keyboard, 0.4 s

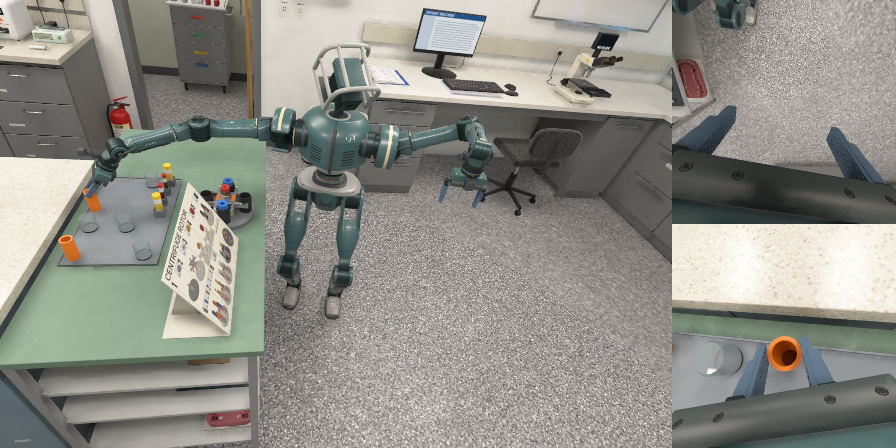R -808 939 1133, -56 79 -26, -43 -1 90, 38. L 536 749 1051, 0 100 0, 100 0 -9, 110. Base. Camera 1034, 9 65 75, 99 -13 0

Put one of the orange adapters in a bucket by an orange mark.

R> r20 x10
